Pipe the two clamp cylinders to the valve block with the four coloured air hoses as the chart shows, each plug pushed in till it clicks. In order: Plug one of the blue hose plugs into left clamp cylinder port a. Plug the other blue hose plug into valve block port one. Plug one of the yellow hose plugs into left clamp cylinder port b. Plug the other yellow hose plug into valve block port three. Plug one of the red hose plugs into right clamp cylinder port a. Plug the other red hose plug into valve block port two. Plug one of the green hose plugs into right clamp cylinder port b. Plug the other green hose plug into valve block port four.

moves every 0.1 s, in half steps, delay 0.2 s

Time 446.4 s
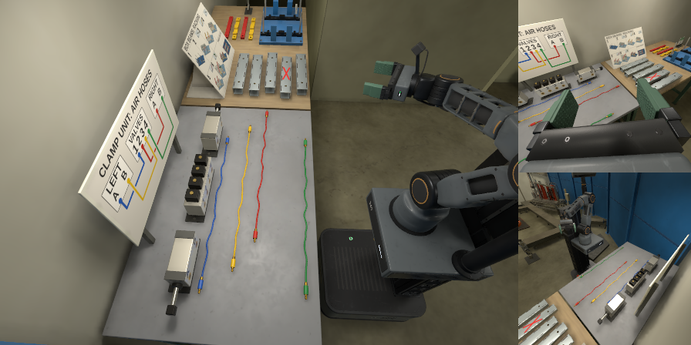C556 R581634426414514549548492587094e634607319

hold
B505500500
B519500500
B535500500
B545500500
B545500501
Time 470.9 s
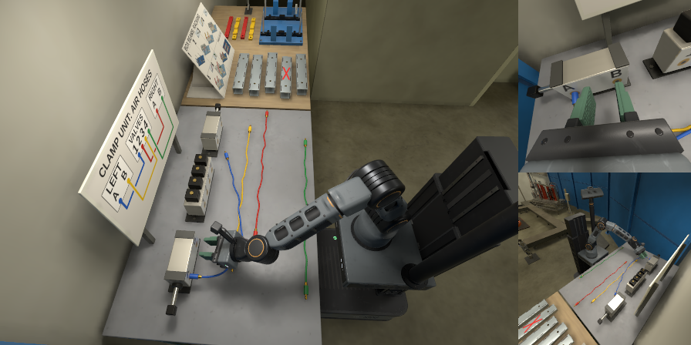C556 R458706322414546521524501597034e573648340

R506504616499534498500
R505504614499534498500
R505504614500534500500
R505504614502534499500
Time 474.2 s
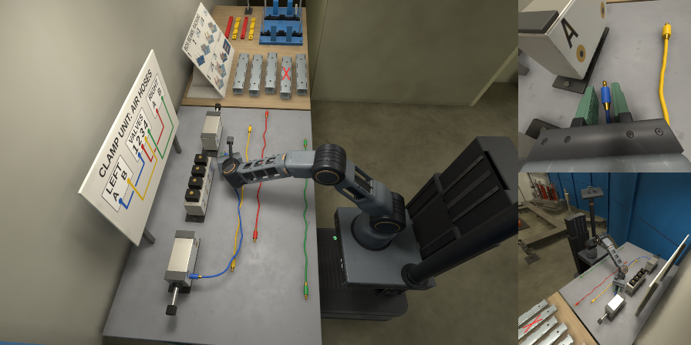C556 R462729424472547584595500531024e550666367

hold
hold
hold
hold
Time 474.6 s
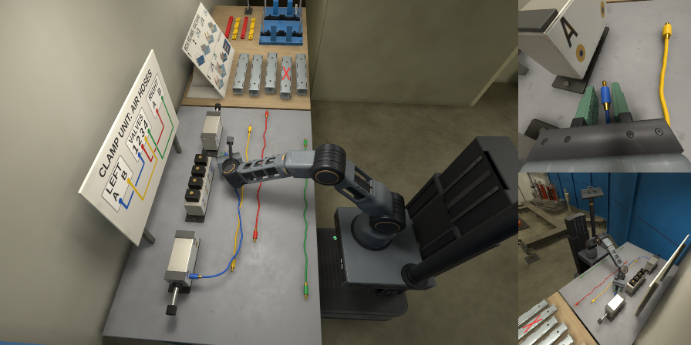C556 R462729424472547584595500531024e549666367

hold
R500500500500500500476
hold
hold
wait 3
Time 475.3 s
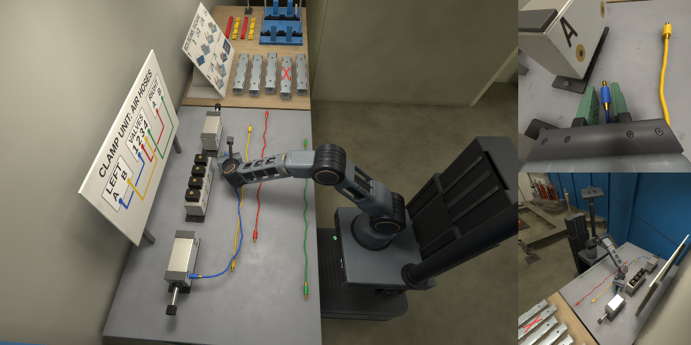C556 R462729425472547584595500531018e549666367

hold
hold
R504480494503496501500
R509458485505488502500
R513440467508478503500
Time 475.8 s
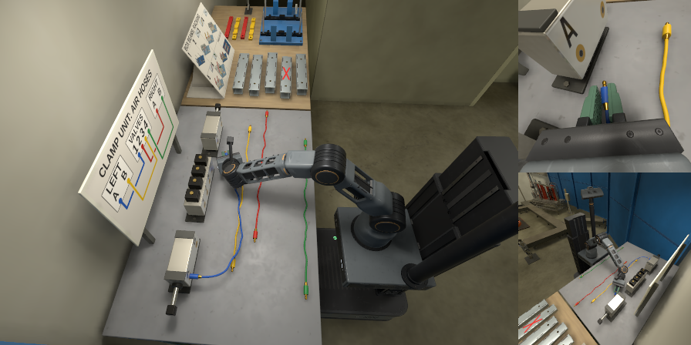C556 R462728424472546584595500532014e550665366

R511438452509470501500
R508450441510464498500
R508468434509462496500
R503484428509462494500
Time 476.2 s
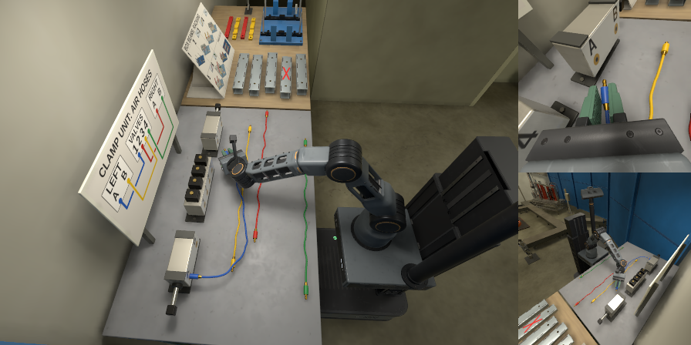C556 R464716415454541579586498551015e561655362

R501494428506462493500
R499500429506462493500
R501500428506462493500
R501502426505462491500
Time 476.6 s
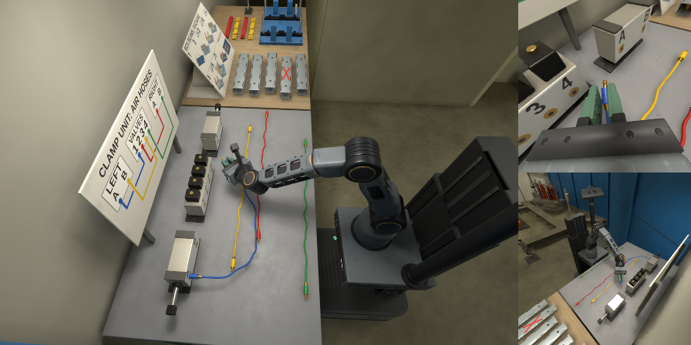C556 R465714402438539568571493570013e567650359

R501504426505462491500
R501502426505462491500
R502502424505462491500
R501502422505462491500
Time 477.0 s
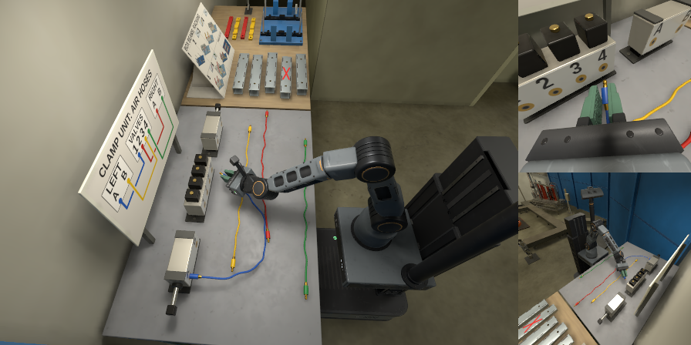C556 R465714384422541548546485588013e575646356

R499504418505462491500
R495504418505464491500
R488504421506466493500
R472506442505474496500
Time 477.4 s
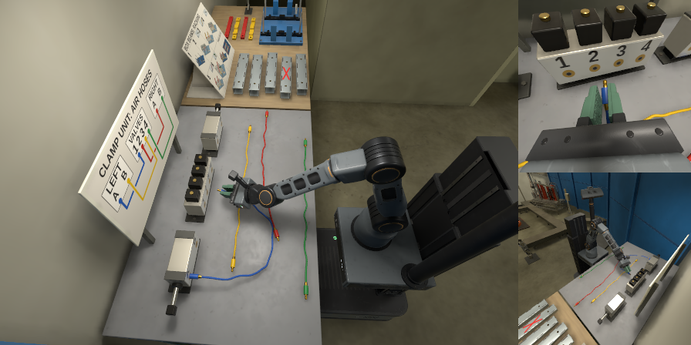C556 R465715367415544528520479596013e578645354

R463506467503484497500
R473502487502492499500
hold
R500498500
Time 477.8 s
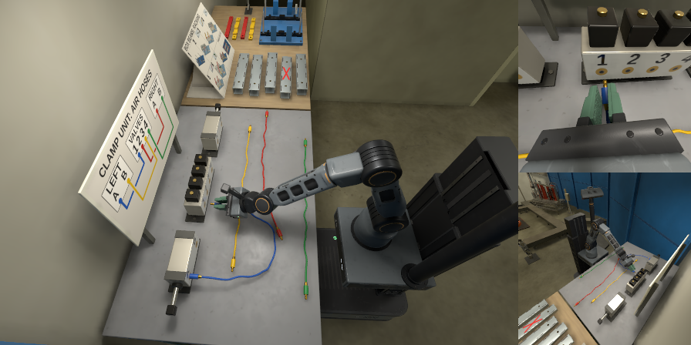C556 R460716359413546517506476597013e574646353

hold
R498500501
R492502501
R486506502
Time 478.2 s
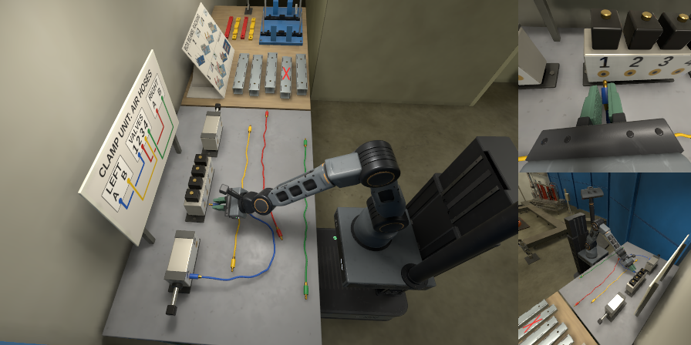C556 R459716359413545517506475597013e574646353

R486508502
R489506500
R492502501
R492502501
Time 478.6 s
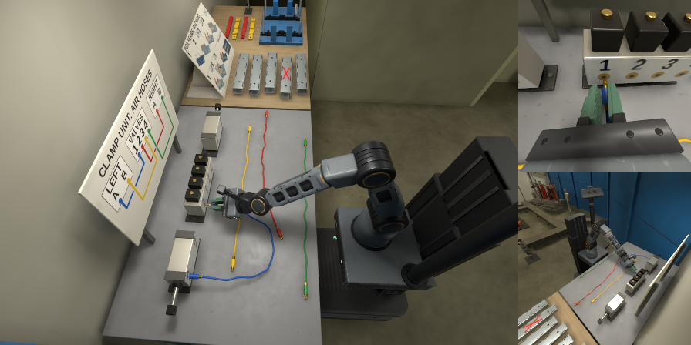C556 R457717359413545517506476597013e572648353

R492500501
R489500500
R487498501
R485496500
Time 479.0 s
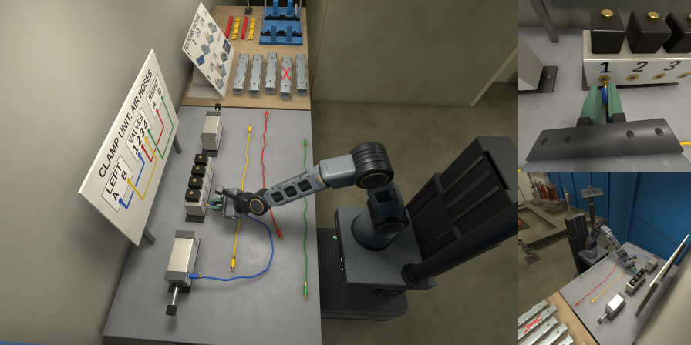C556 R456718359413546517506476597013e571648353

R485492500
R483490500
R483486500
R482484499
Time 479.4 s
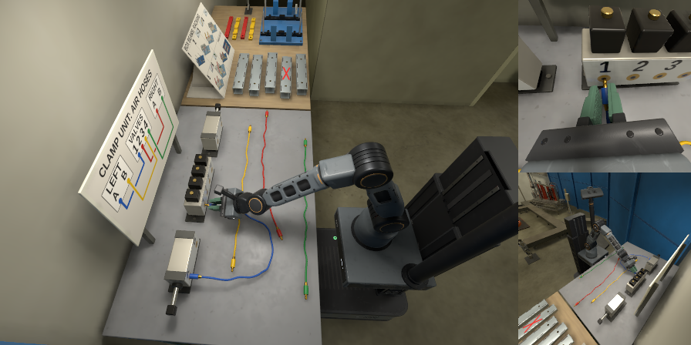C556 R456718359414547517506476597013e570648353

R480482499
R477486501
R473490502
R468494502
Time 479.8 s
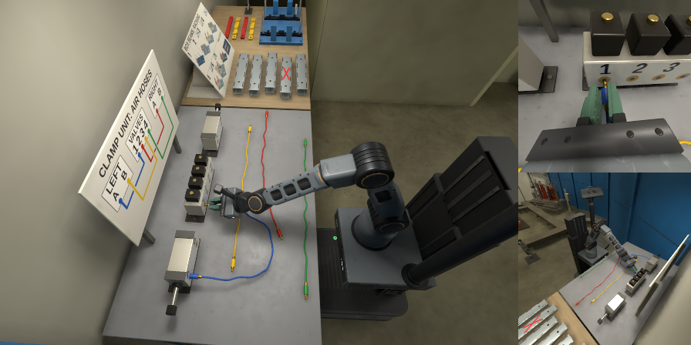C556 R456717359414548517506476597014e571648353

hold
hold
hold
R491492499
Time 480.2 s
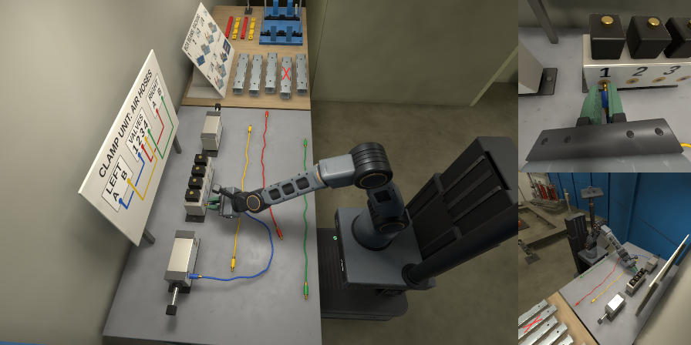C556 R455717359414548517506476597014e570648353

R504492499
R518492497
R529500497
R521500498
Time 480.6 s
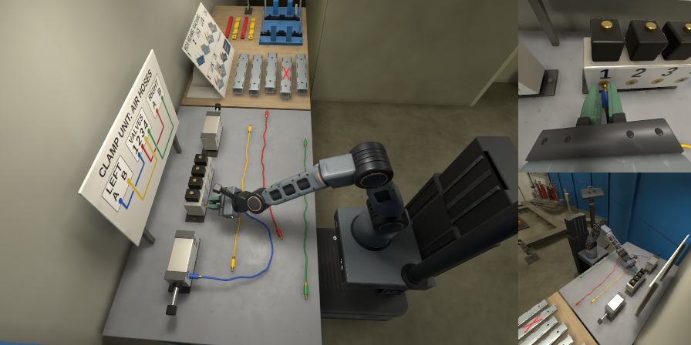C556 R456716359413545517506476597014e572647353

hold
hold
hold
R490502502500502500500
R481506501500504500500
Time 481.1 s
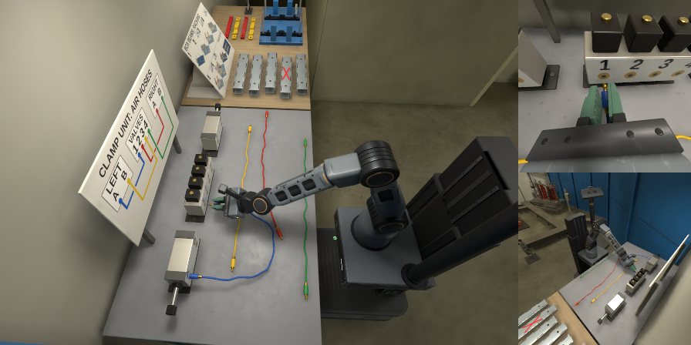C556 R459716359413545517506476597014e574646353

R479508502500504500500
R486502502
R487500501
R487498501
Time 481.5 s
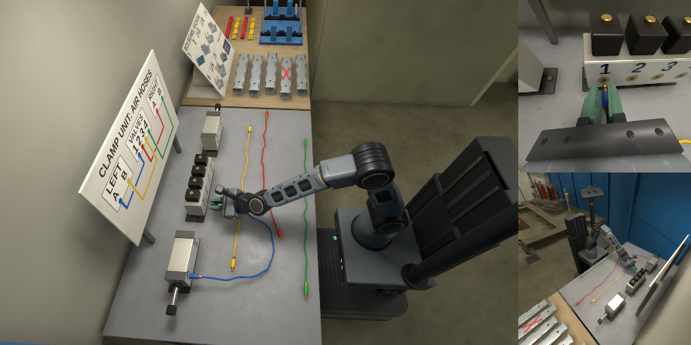C556 R455717359413545519508475597014e570648352

R487498501
R486498502
R485496500501500502500
R483494500
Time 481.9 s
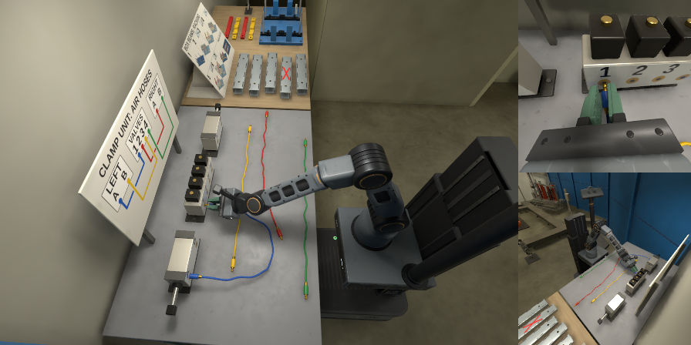C556 R455717359413546519508476597014e570649352

R483492500
R481490501
R479488502
R477488501
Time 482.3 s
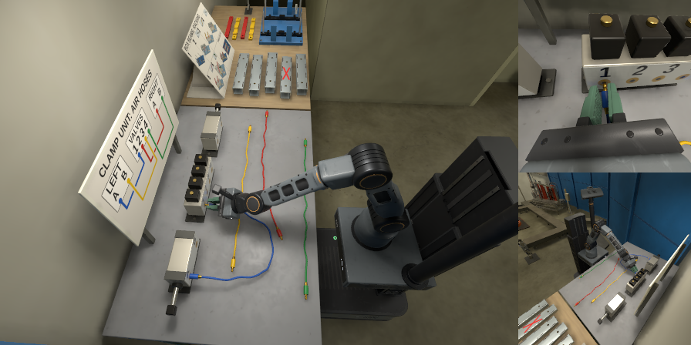C556 R455717359414547519508475597014e570649352

R472490500
R468492502
hold
hold
